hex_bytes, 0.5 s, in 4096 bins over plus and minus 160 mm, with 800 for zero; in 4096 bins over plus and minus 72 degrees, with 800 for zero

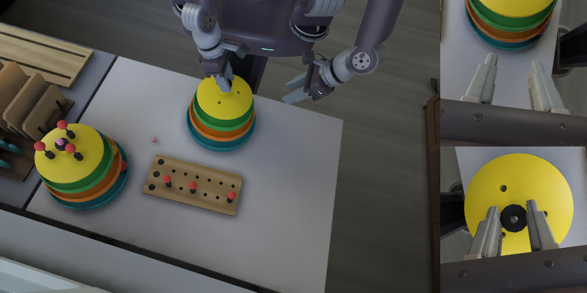R 72 660 525, 38 92 -8, -24 1 -97, 33. L 251 642 486, -51 84 16, 30 0 95, 40. Base. Camera 887, 7 90 43, 100 -8 0

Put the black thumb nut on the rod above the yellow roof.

8037FF7F980080080089180080080080080080091F800800800
